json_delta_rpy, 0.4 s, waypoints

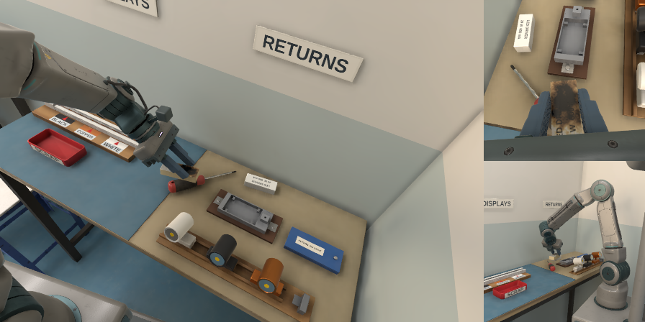R 457 -143 927, 5 -68 -73, -100 -6 -1, 32. Camera 65 -336 1433, 67 10 -73, 27 -96 12

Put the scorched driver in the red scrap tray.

{"arm": {"position": {"x": -14.0, "y": 149.6, "z": 21.9}, "rotation": {"roll": 2.3, "pitch": -0.1, "yaw": 21.8}, "grip": 0.20}}
